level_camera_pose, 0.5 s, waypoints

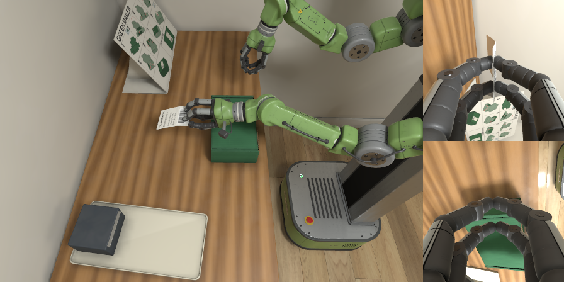R 137 698 784, -26 96 -5, 94 24 -23, 0, tips 19 -7 146, 18 6 146, -18 9 146, -18 -4 145. L -75 685 548, -97 24 10, -24 -97 3, 0, tips 19 5 146, 18 -5 146, -18 -3 146, -18 7 145. Base. Camera 867, 0 83 55, 100 0 0
R534675446474596495594524477000t500500500i500500500m500500500r500500500 L481671387403524510476403503000t500500500i500500500m500500500r500500500 B500500500

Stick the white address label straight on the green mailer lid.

R534675446474597495594524477000t500502499i500496498m500497498r500504499 L481672387403524510476403503000t500476485i500532479m500532477r500471481 B477433501
